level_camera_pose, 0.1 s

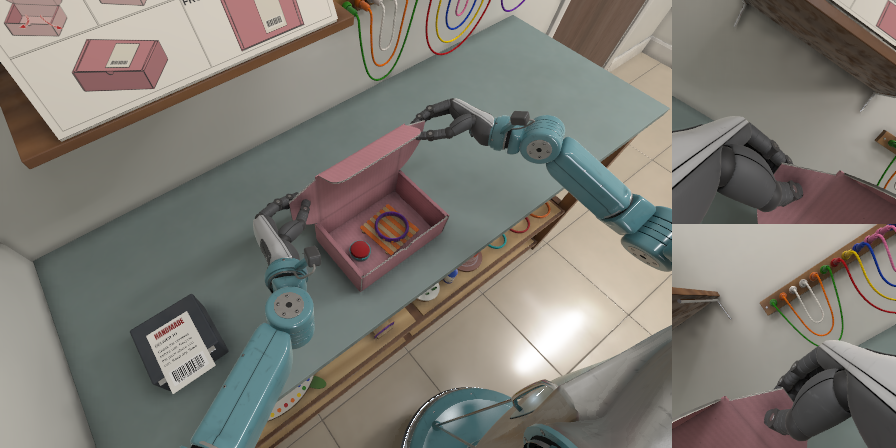R 157 573 564, -95 26 -19, -20 0 98, 11, tips 15 33 124, 21 60 125, 4 59 125. L -76 573 390, 45 26 85, 88 0 -47, 5, tips 15 -37 125, 21 -56 126, 4 -57 126. Base. Camera 1547, -2 86 52, 100 2 0
R539643391405526481480500598011t500500500i500500500m500500500 L481643347545526585588500453005t500500500i500500500m500500500 B500500500

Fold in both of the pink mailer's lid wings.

R539643391405526481480500598003t500504500i500495500m500495500 L481643347545526585588500453000t500494499i500505499m500506499
